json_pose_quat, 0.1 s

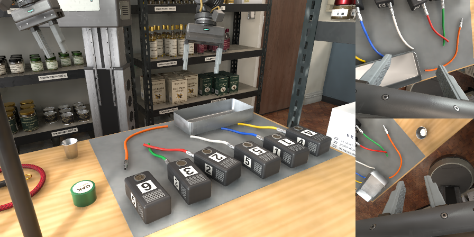R 511 137 286, -6 28 -96, 9 -95 -29, 36. L 399 523 222, 30 -7 -95, 18 -98 13, 84. Camera 1172 570 384, -91 -14 -39, -15 99 -2
{"right": {"position": [0.511, 0.137, 0.286], "rotation": [0.144, -0.988, -0.047, 0.025], "gripper": 0.036}, "left": {"position": [0.399, 0.523, 0.222], "rotation": [0.052, 0.983, 0.098, 0.148], "gripper": 0.084}}

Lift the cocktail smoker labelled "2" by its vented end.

{"right": {"position": [0.509, 0.144, 0.280], "rotation": [0.180, -0.981, -0.060, 0.032]}, "left": {"position": [0.407, 0.533, 0.210], "rotation": [0.058, 0.974, 0.123, 0.181]}}
